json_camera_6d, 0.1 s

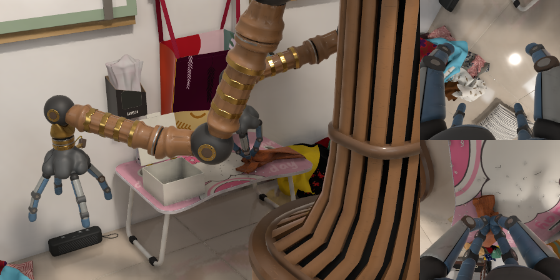R 128 42 2143, 21 83 53, 2 -54 84, 3, tips 0 -11 180, 11 1 179, 1 12 180, -13 1 181. L -389 182 1759, 2 92 39, 85 -22 47, 195, tips 0 110 179, 110 0 179, 0 -110 179, -110 0 179. Base. Camera 1197, -2 -92 -39
{"right": {"position": [0.128, 0.042, 2.143], "rotation": [-0.978, 0.164, 0.128, 0.019, -0.541, 0.841], "gripper": 0.003, "thumb": [0.000, -0.011, 0.180], "index": [0.011, 0.001, 0.179], "middle": [0.001, 0.012, 0.180], "ring": [-0.013, 0.001, 0.181]}, "left": {"position": [-0.389, 0.182, 1.759], "rotation": [-0.521, -0.323, 0.790, 0.853, -0.221, 0.473], "gripper": 0.195, "thumb": [0.000, 0.110, 0.179], "index": [0.110, 0.000, 0.179], "middle": [0.000, -0.110, 0.179], "ring": [-0.110, 0.000, 0.179]}, "base": [0.000, 0.000, 0.000]}

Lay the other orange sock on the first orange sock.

{"right": {"position": [0.129, 0.052, 2.138], "rotation": [-0.968, 0.249, 0.005, -0.127, -0.512, 0.850], "gripper": 0.000, "thumb": [0.000, 0.001, 0.174], "index": [-0.002, 0.000, 0.171], "middle": [0.000, -0.003, 0.171], "ring": [0.004, 0.000, 0.171]}, "left": {"position": [-0.389, 0.183, 1.759], "rotation": [-0.521, -0.324, 0.790, 0.853, -0.220, 0.473], "gripper": 0.195, "thumb": [0.000, 0.110, 0.179], "index": [0.110, 0.000, 0.179], "middle": [0.000, -0.110, 0.179], "ring": [-0.110, 0.000, 0.179]}, "base": [0.000, 0.000, 0.000]}
